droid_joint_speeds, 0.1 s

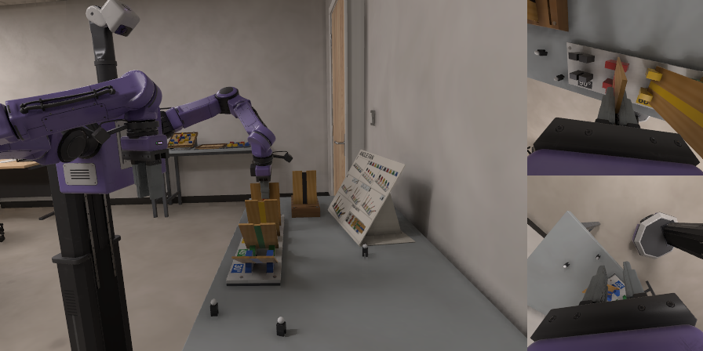R joints 155 87 41 128 59 126 106, 371 -340 300, 0 0 -100, -94 33 0, 30. L joints 114 34 53 101 72 94 41, 490 201 161, -5 25 -97, 16 -95 -26, 9. Torso joints 817. Base. Camera 806 -1020 472, -25 95 -19, 97 24 -5

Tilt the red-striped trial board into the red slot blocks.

[0.00, -0.01, 0.00, 0.00, 0.01, -0.01, 0.01, 0.68, 0.00, -0.02, 0.02, -0.04, 0.02, 0.01, -0.02, 0.68, 0.000, 0.000, 0.000, 0.00]
